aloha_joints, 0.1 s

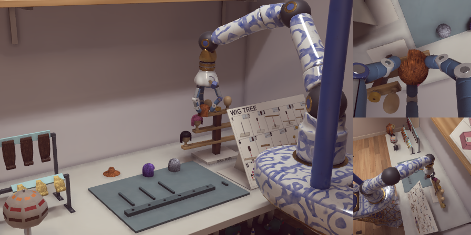R joints 31 43 52 91 -39 62 -8, 574 31 254, 5 -1 -100, 78 63 4, 41, tips 0 -27 146, 25 14 146, -25 14 146. Torso joints 589. Base. Camera -735 1090 747, 78 -55 -30, -58 -82 1
[0.535, 0.752, 0.904, 1.587, -0.673, 1.081, -0.136, 0.29, 0.000, -0.027, 0.146, 0.025, 0.014, 0.146, -0.025, 0.014, 0.146, 0.589, 0.000, 0.000, 0.000]

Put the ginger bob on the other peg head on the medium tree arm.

[0.600, 0.717, 0.880, 1.563, -0.632, 1.120, -0.093, 0.18, 0.000, -0.023, 0.145, 0.020, 0.011, 0.145, -0.020, 0.011, 0.145, 0.589, 0.000, 0.000, 0.000]
